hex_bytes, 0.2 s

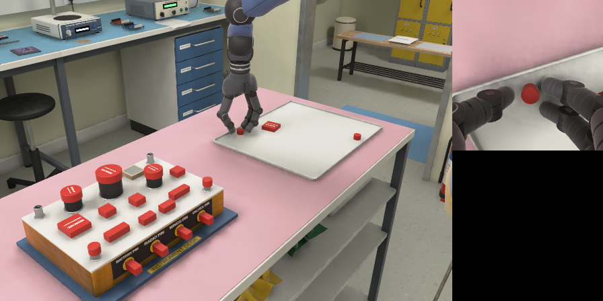R 42 585 1290, 0 100 -1, 88 0 48, 29, tips 0 -27 177, 15 25 178, -15 25 178. Base. Camera 616, 0 46 89, 100 0 0

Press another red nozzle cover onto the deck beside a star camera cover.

7FF7FA836800800800CF0800800800800800800800800800800800800
